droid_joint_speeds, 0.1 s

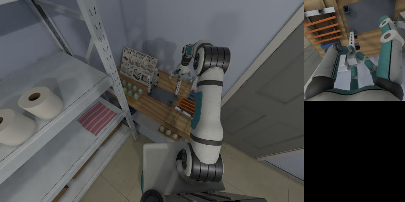R joints 9 47 75 2 57 3, 708 -98 261, 2 3 -100, 97 -24 1, 15, tips 0 -16 146, 89 -29 145, 7 11 144, -10 13 146, -89 -29 145. Torso joints 857. Base. Camera 15 182 952, 57 -3 -82, -6 -100 0

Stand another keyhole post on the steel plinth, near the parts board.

[0.00, 0.03, 0.01, 0.00, -0.03, 0.00, 1.00, 0.000, 0.000, 0.000, 0.000, 0.000, 0.000, 0.000, 0.000, 0.000, 0.002, -0.008, -0.010, 0.000, 0.000, 0.000, 0.000, 0.000, 0.000, 0.00]
